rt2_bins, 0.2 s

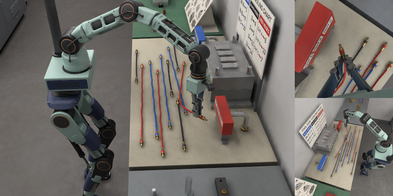R 600 -329 110, 2 -10 -100, -69 -72 6, 10. Base. Camera 384 -1483 1095, 0 79 -61, 100 -2 -3

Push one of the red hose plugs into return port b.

0 125 129 132 126 130 173 255 128 128 128
